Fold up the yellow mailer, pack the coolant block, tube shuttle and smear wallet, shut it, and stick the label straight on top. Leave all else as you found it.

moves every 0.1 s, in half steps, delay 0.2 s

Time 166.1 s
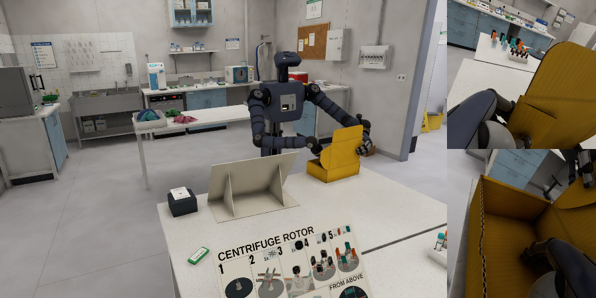C519 R645678626504600505598497481083t516498624i521596625m504598626r487597621l473595607e550636662 L679642618423553465459501591007t515462622i521440625m505440624r487441622l473441609e716632735

Rm501490501 L521502514t500509500i500492500m500492501r500491499l499489500
L526500516t500508501i500494500m500494501l500492500
Rt499506501m501489500 L532500518t500513501i500491500m500491501r501489500l500491500
L536502519t500510501i500497501m500497501r500496500l500496500
L540502520t500508500i500495500m500495500r500495500l500493500e520486526
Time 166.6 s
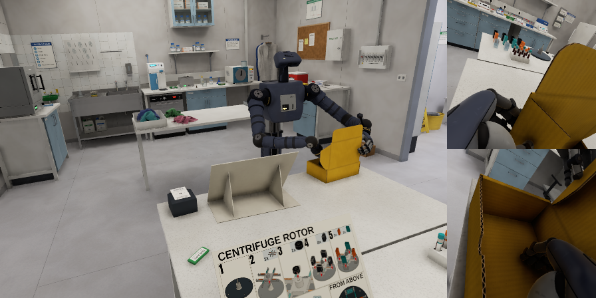C519 R645678626504600505598497481083t516498624i521596625m504597626r487597621l473595607e550636662 L683642621423553465459500591022t515471623i521433625m505433625r487433621l472432609e718632739

L541502521t500503500i500497500
Rm500492501 L529502514
Lt500499500
L501502498
Rm500493501
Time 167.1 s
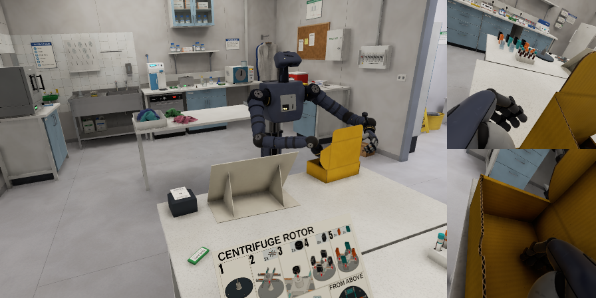C519 R645678626503600505598498481082t515498625i521596625m505595625r487597621l473595607e550636662 L692642627423553465459500591039t515481624i521427625m504427625r487425621l473424609e722629745

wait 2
Rm500493502
L499500497
hold
Rt500505500m500494501
hold
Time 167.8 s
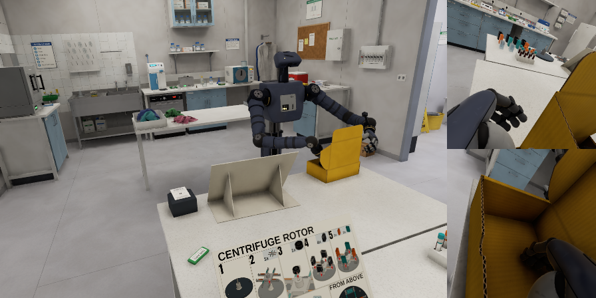C519 R645678626504600505598497481082t515498624i521596625m504595625r487597621l473595607e550637662 L692642627423553465459500591038t515480624i521426625m504426625r487425621l473424609e723629745

hold
R492490504i500499500r501499500
R490458505504496506500i500497500r501497500l500499500
R490444503503490503500t501509501i500495501m500498500
R487452506502486501500t500502500i500497500m500500499r500496500l499498501 L499498504t500501500i500499500m500499500l500499500
R483462507500484500500t500501500i500499500m500499499r500496500l499500500 L497498520499504496500
R480464504500482500500t500506500i500497500m500496499r500494500l499498501 L496498537500508489500t500503500i500497500m500497500r500498500l500498500
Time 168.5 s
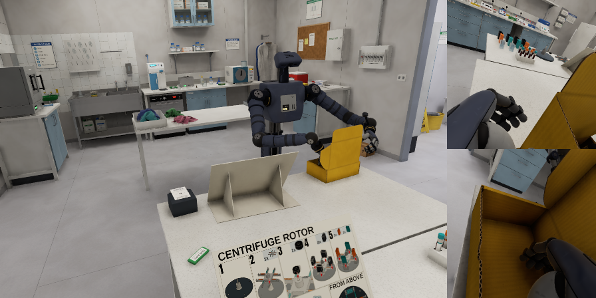C519 R643671627501600507599500486070t515506625i521592626m504590626r488594621l473591608e548633659 L692642627423553465459500591039t515480624i521426625m504426625r487425621l473423609e723629746

R479464499502482501500t500501500i500497500m500498500 L497500545500514481500
R480466495502484501500t500502499m500496500r500495500l500496501 L497504545502516477500t500503500i500497500m500497500r500497500l500497500
R482468492502486501500i500497499 L490506547501518479500
R481470487500486500500t500503500i500497500m500495500r500495500l500497500 L481506548500518481500t500503500i500497500m500497500r500497500l500497500
R480474485500484500500t500503500i500495500l500497500 L471506547498516480500
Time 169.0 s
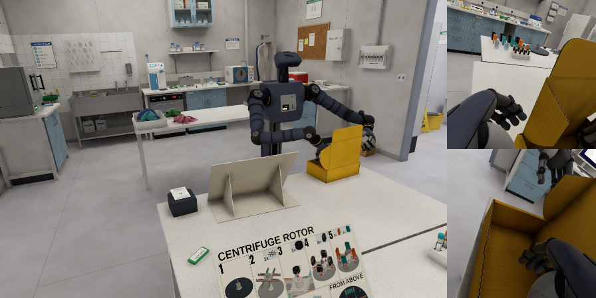C519 R638662627500600508600500500064t515508625i521589626m504586625r488587621l472589609e546630657 L691642636427562472467504594045t515483624i521423625m504423625r487423621l473421609e726626752

R476480483500484500500t500505500i500495500m500495500r500495500l500496500 L461508544499516478500t500503500i500497500m500497500r500497500l500497500
R474484483500486500500i500495500l500496500 L454506541497516478500
R471488479500486500500t500504500i500495500m500495500r500495500l500497500 L447508537496516480500t500503500i500497500m500497500r500496500l500497500
R469490479500486500500t500504500i500495500m500496500l500497500 L439508534496516480500
R470490477500484500500t500504500i500495500m500495500r500495500l500497500 L437508529498516480500t500504500i500497500m500497500r500497500l500497500
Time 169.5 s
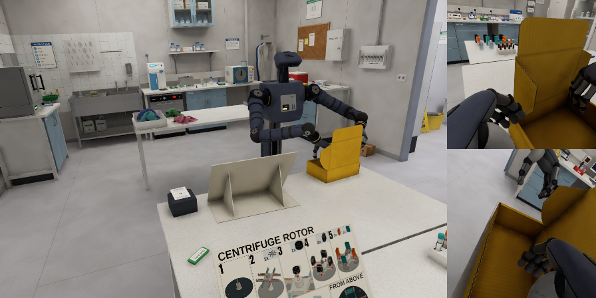C519 R632655623499600507599500515051t515514624i521581625m504579625r488580621l472582610e544625654 L682645649438577482485511598053t515487624i521419625m504419625r487419621l473416609e729622759

R471490479500484500500t500504500i500495500m500496500l500497500 L437508522498516480500
R471490479500484500500t500504500i500495500m500495500r500495500l500497500 L438508514498514480500t500503500i500497500m500497500r500497500l500498500
R470494477500484500500t500504500i500495500l500497500 L446508502500514481500
R471500479500484500500t500504500i500495500m500496500r500496500l500497500 L453508488500516481500t500503500i500497500m500497500r500497500l500498500
R477510481499488502500t500504500l500497500 L460510480503516480500
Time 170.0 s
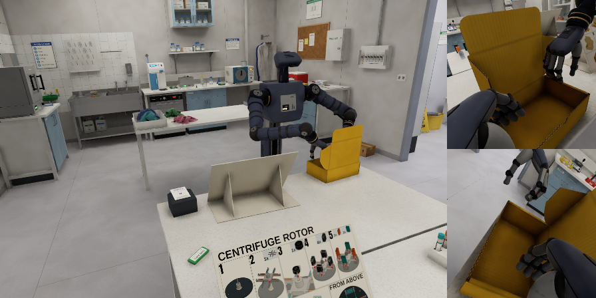C519 R624652617498600507596500529037t515520624i521573625m504572625r488573621l472577610e544621652 L666647655451587488501514599061t515491624i521415625m504415625r487414621l472412609e727625754

R484518486499490502500m500499500l500496500 L464510477503514480500t500503500i500498500m500498500r500498500l500498499
R492528493t501512497i500493498m500497499 L468510472503514480500
R496534499t500502500i500498500m500499500 L472512465505516480500t500503500i500497500m500497500r500497500l500496499
R500536500t499498500i500502500m500501500 L480512461504518482500
R500532500 L484514461502518482500t500502500m500497500r500497500l499495498
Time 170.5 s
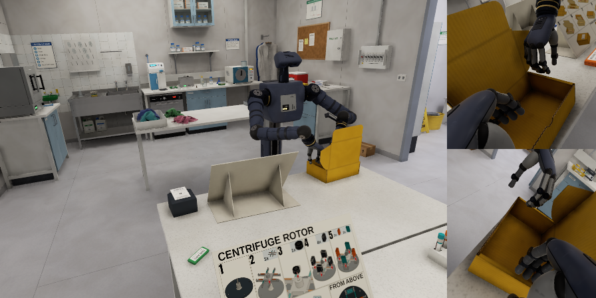C519 R620656613497600507593500537026t516527624i521567625m504568625r488570621l472572610e544620651 L658650650465594495515510598067t515495624i521412625m504412625r487412621l473412610e722628741

R500532500t500498501i500504501m500502501 L490516463502518482500t500502500i500498500l499496499
R498540499i500505502m500503502r499500500 L494522462502518482500t500503500i500497500m500498500r500498500l499496498
R496544499i500507502m499504503r499500501 L501530462500518483500m500497500r500498500l499496498
R496548499502500505500i500509503m499506504 L508540465499520485500t500503500i500498500r500498500l500497499
Ri500511503 L517558464500522489500t500503500i500498500m500497500r500497500l500497499
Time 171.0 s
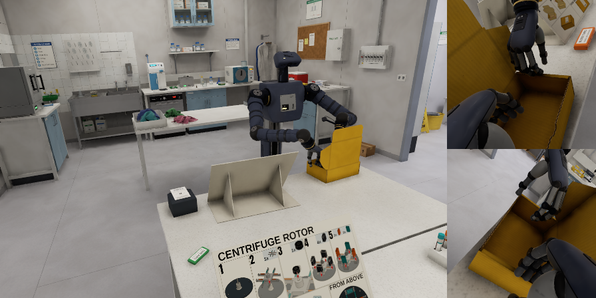C519 R620660613500600506593498538024t515525624i521562624m504565623r488568621l472572610e545622652 L654654641482598503533504594075t515498624i521408625m504408625r487408621l472407608e716626726

Ri501513503m500508505r499502502 L523572464499520491500i500497500
R495542496i501514503m500509505r499503502 L521564469498516493500r500498500
R495534496i501516504m500510506 L516546478499510496500
R496514499i501517504m499511506 L509530486
R498492499i501517503r500502501e498486493 L503522492
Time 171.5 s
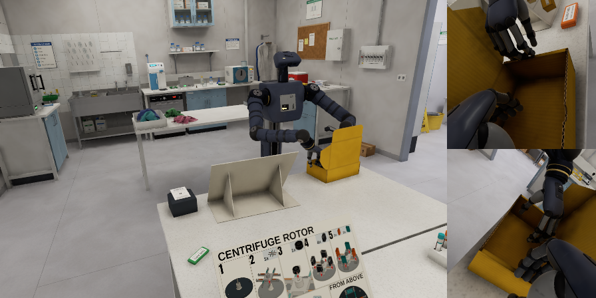C519 R620660613501600505592497538024t515525625i521563624m504565623r487568621l472572610e544622652 L659669634494600504551500586082t515502624i522404625m504405625r487404621l473405607e712628721

R502476501504502508500m499509504 L501526496500500500500
R501462503505506504500i500503499m500502500r501500499 L502532501
R495464509510516501500i499493498m501495497r500499499 L501534503
R488476511517526500500t500499500i499491499 L499532502
R487488508522530499500i500493499m500496498 L500526500
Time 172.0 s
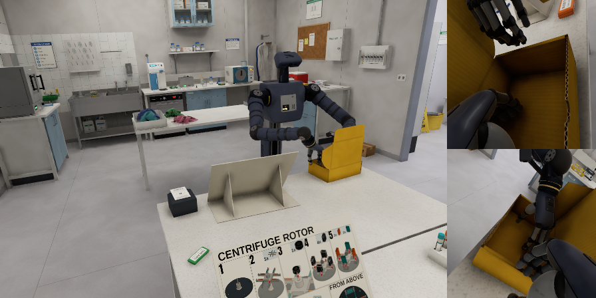C519 R620654613498600509594499535036t515525625i521578627m503575628r488570622l472572610e543620651 L660677632494600504551500586083t515502624i522404625m504405625r487404621l473405607e710630722

R490492505522532499500r500501500l500501500 L499526502
R492494504523532500500 L501526503m500497502
R491496501523532500500t500499500i500501500 Lt501499501
R492496497523532502500i500501500 Lm500495502
R493496495523530502500m500501500l500501500 Lm500494502
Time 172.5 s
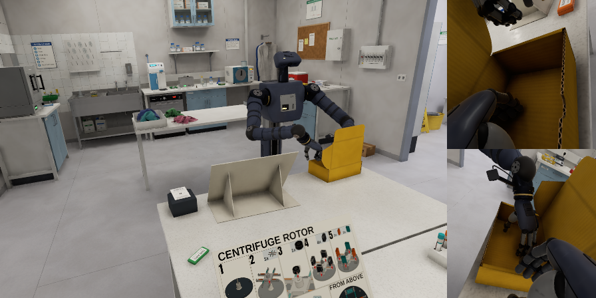C519 R617650617503597526599495510030t515524625i521570625m504570626r487571622l472572610e538622653 L659678632494600502551502586083t514503624i522404625m504407624r487404621l473405607e710631722

R493492495523530500500
R493492495522530499500 Lm500492502
R498498495513518500500 Lt501498500m499492502
Lm499491502
hold
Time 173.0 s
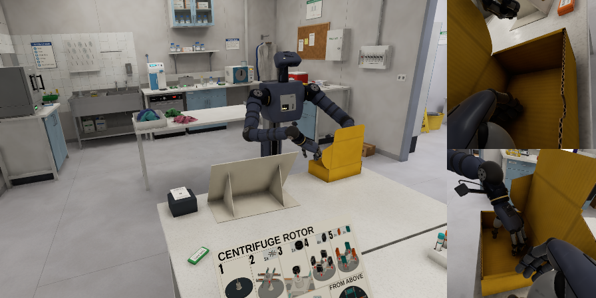C519 R615648617512590543598496480032t515523625i521570625m504571626r487571622l472573610e533624655 L659678632494600501551502586082t515503624i522404625m504407625r487404621l473405607e710631722

Lt501498501m499490502
hold
Lm499489501
Lm499488501
R501504490
R501506490 Lt502499500m500487500
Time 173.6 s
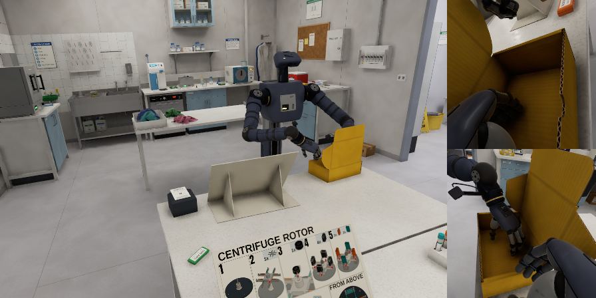C519 R615648617513589544597497478032t515523625i521570625m504571626r487571622l472573610e533624655 L659678632494600501551502586082t515502625i522404625m504407626r487404621l473405607e710631723

hold
Lm500486500
Lm499488500
R501502496502504501500t500499500i500501500r500501500
R500496494511514500500
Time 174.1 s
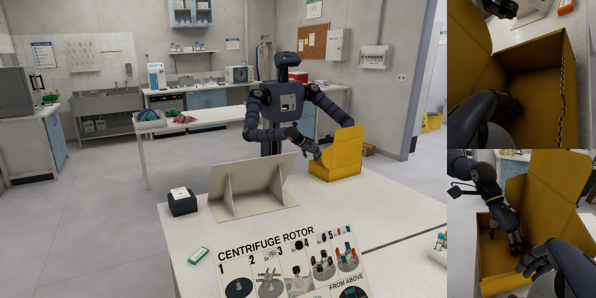C519 R615648617513589544597497478032t515523625i521570625m504571626r487571622l472573610e533624655 L659678632494600501551502586084t515502625i522404625m504403625r487404621l473405607e710631722

R495492490519524500500l500501500
R493490489523530502500 Lm499492500
R495488490523532500500t500499500m500501500r500501500
R497488490523532500500
R495488490523530500500i500501500l500501500e479498505 Lt502499500m500493501
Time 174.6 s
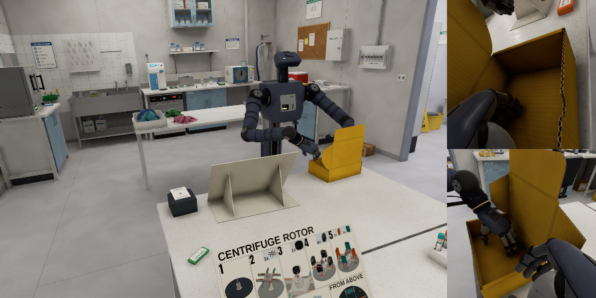C519 R614645616523581553590502457034t515523625i521571625m504571626r487572622l472574610e530625657 L659678632494600501551502586084t515502625i522404625m504402625r487404621l472405607e710631722

R496490488523530500500
R498490489525530502500t500499500m500501500r500501500 Lm500494501
R498492489525530502500
R498490489523530500500t500499500i500501500l501501500
R498492489523532500500 Lm500494501
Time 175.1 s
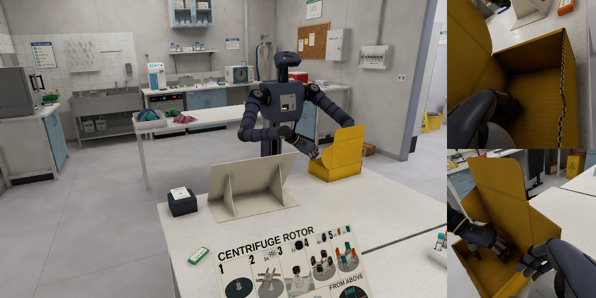C519 R613641615537571560577513437036t515522625i521572625m504573626r487573622l472575610e526624658 L659678632494600501551502586084t515503624i522404625m504402625r487404621l472404607e710631722

R496492488525532500500t500499500 Lm500495501
R496492488525530500500 Lt501498500
R497492490523530502500t500499500i500501500m500501500r500501500l500501500
R499492491523530502500 Lm499496501
R497492490523530500500t500499500
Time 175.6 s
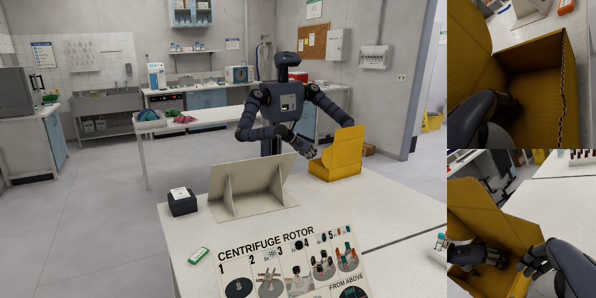C519 R613637613555557561557528423037t515521625i521573625m504573626r487574622l473576610e522625660 L659678632494600501551502586085t515503624i522404625m504402625r487404621l472404607e710631722

R497492490523530500500
R496492492523532502500t500498500i500501500m500501500r500501500l500501500
R496490492523532502500 Lt501497501m500497501
R496490492523532500500
R499492491523530500500
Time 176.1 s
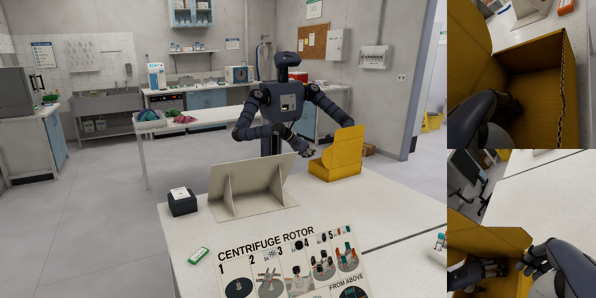C519 R612633611573545552530547417041t514519625i521575625m504575626r487575622l473577610e516625662 L659678632494600501551502586085t515503624i522404625m504402625r487404621l472404607e710631722

R501496490525528500500
R508498490530522500500 Lm500498501
R512500489532516499500t501501500i500499500 Lm500498502
R515502486534516499500
R513502486536516500500m500499500r500499500l500499500 Lt501496501
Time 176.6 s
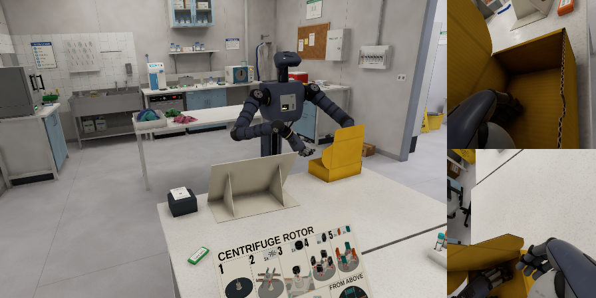C519 R613631610583534544513565425041t514518625i521575625m504575626r487575622l473577610e515624663 L659678632494600501551502586085t515503624i522404625m504403625r487404621l472404607e710631722

R513500488537516498500 Lm500498501
R513502488534516499500t500501500e513492488 Lm500499501
R513502488534516499500
R511500487536516500500i500499500
R512500489536516500500
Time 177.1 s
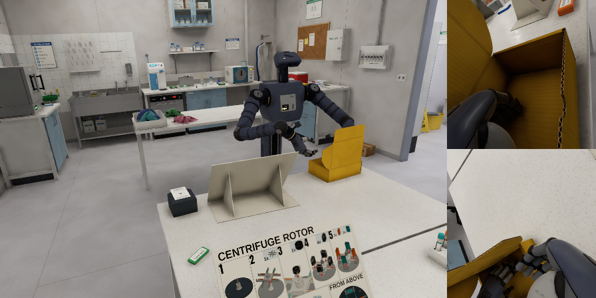C519 R616630607590519539504585448039t515520625i521574625m504574626r487574622l473576610e520623660 L659678632494600501551502586085t515503624i522404625m504403625r487404621l472404607e710631722

R512500489534516499500t500501500m500499500r500499500 Lt501495501
R513502492534516499500 Lm500500501
R513502492535518497500l500499500
R514502490535518497500
R516502491533518497500i500499500
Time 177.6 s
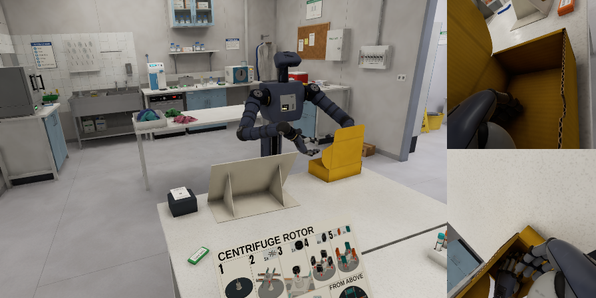C519 R620629605596506528500598481037t515521625i521573625m504573626r487574622l473576610e525623657 L659678632494600501551502586084t515503625i522404625m504403625r487404621l472404607e710631722

R517500493533518497500
R514502490535518497500t500501500m500499500r500499500l500499500
R513500488535516497500 Lt501494500m500501501
R513498488535514497500i500499500
R512494485536514500500 Lm500501502
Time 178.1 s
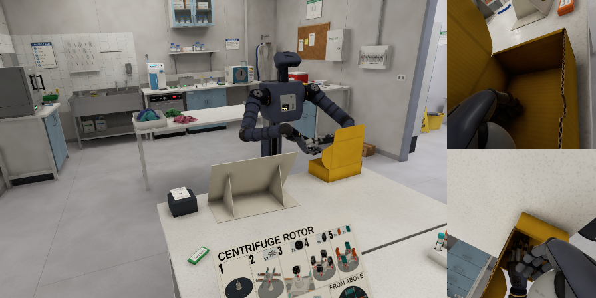C519 R623628604599497514501600510036t515521625i521572625m504572626r487573622l473575610e528624657 L659678632494600501551502586084t515503625i522404625m504403625r487404621l472404607e710631722

R509492480535514502500t500501500m500499500r500499500l500499500
R508490477537512502500 Lm500502502
R505490474537510504500
R502488469538506507500 Lt501493501
R502486469536504506500
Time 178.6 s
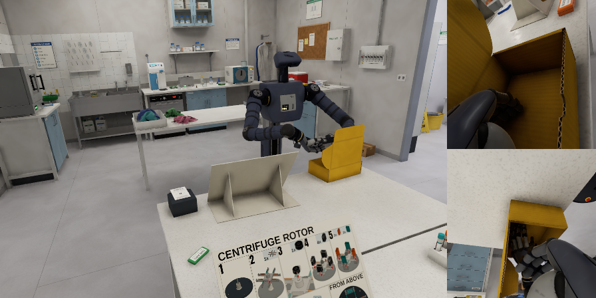C519 R625625599600496499504590544034t515522625i521571625m504571626r487572622l472574610e535621653 L659678632494600501551503586085t515503624i522404625m504403625r487404621l472404607e710631722

R501492479522504503500 Lt501493502m500503502
R501500490508502503500
hold
R501502496
R505504498 Lt501492501
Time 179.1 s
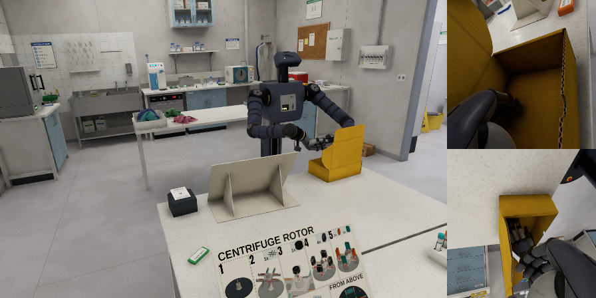C519 R625623595600500497502581559034t515522625i521571625m504571626r487572622l472574610e540617650 L659678632494600501551502586084t515503625i522404625m504403626r487404621l472404607e710631722

R525504507 Lt500495501i499502501m500501501
R549504517500502500500 Lt500492501i499504501m500502500
R555504517 Lt500488501i500506501m500503500
R549502513 Lt500485501i500506500m500504500
R539502509 Li500504500
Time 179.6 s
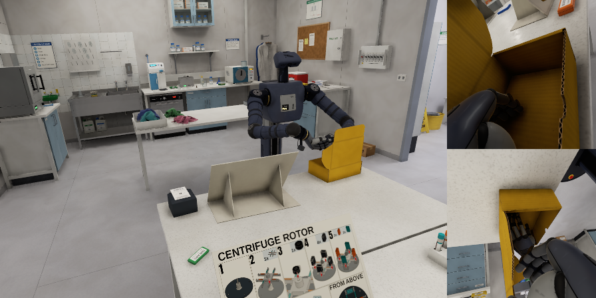C519 R632623598600500496502581559034t515522625i521571625m504571626r487572622l472574610e542618650 L659678632494600501551502586083t515503625i521407626m504403625r487404621l472404607e710631722

R534504506 Lt500488501i500501500
R527504503498500499500 Lt500491501i500498500m500505501
R519502500492500499500 Lt500494501i500496500m500504501
R510502501480500502500 Lt500495500
R506502502470500502500 Lt500496500i500497499m500503501
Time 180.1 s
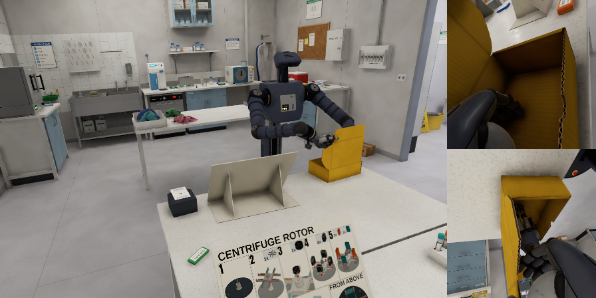C519 R641623601600500496503582557034t515522625i521571625m504571626r487572622l472574610e547619650 L659678632494600502551501586081t515502625i521411626m504402624r487404621l472404607e710631722

R505502504463500502500
R506502506461500501500t497501500i500499500e470506507 Lt500496501i500498500
R506502506461500501500t495502499i501499500
R507502505461500503500t493502499 Lt501496501
R507502505461502503500t491502499i502497500 Lt501497501m501501502
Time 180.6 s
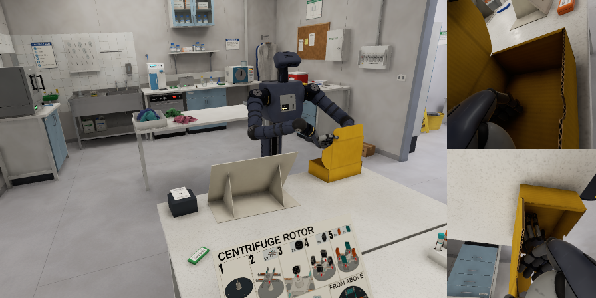C519 R641623602600499496502595531035t521522625i519572626m504571626r487572622l472574610e542621652 L659678631494600502551501586084t514504624i521406626m503403624r487404621l472404607e710631722

R507502505459502503500t489501499
R507502505457502502500t487501499i504496499 Lt500496501
R508502503456502504500t486501499 Lt500493501i500501500m502502501
R508502503456502504500t484500499 Lt501490501i500503500m502503501
R508504503457502502500t483501500i504496500 Lt501489501i500504500
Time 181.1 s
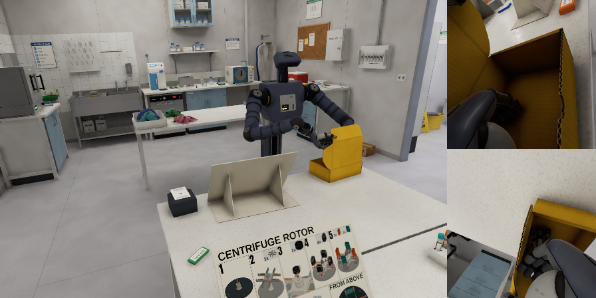C519 R640623605600500496500600495033t522523624i519572625m504571626r487572622l472574610e534624655 L659678631494600501551502586084t514503625i521406626m502404624r487404621l472404607e710631722

R506504502457502502500t495502500i502499500m500499499r500496500l500495500 Li500502500
R504504501457502502500t502507499i501497500m500497499r500495500 Lt501492501m501503501
R502506501460500501500t503511498i500496499m500497499 Lt501494500i500498500
R500510500460500501500t500508499i500497500 Lt501496500m501503501
R501512498460502501500t499504499i501500500 Lt501497501i500497500
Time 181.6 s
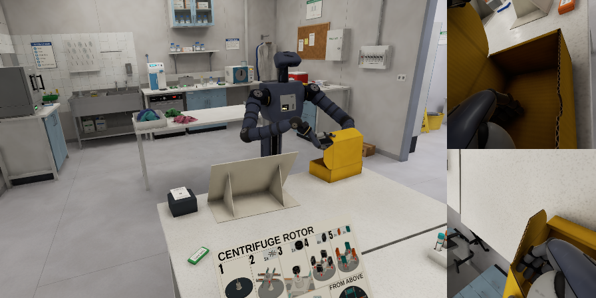C519 R641624606600500496498593463032t516523624i521571625m504569625r487568622l472569610e530626657 L660678632494600502551501586081t514502625i521409626m503402624r487404621l472404607e710631722

R501514498461502501500t498501499i501502500m500501500 Lt501497501
R499514497461502503500t497500500i501503501
R499514497461502503500t496499500i501504501e486514516 Lm502502501
R499514497461502501500t495499500 Lt501496501
R499514497461500501500t495499500 Li500501500
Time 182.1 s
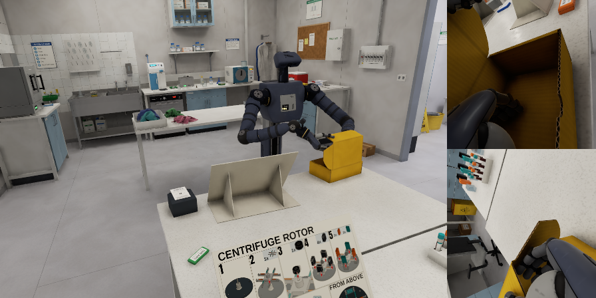C519 R641625608600500496497571430028t521525624i520568625m504569625r487567622l472569610e525630662 L660678631494600502551501586083t514503624i521406626m502403624r487404621l472404607e710631722

R499514497461500503500t494499500i501505501
R499514497461502503500m500501501 Lt501494501i500502500m501503502
R499516496461502501500t494499500 Lt501492501
R498516495461500501500 Lm501503501
R498516493461500503500t494501500i501502500m500501500r500505500l500505500 Lt501493501
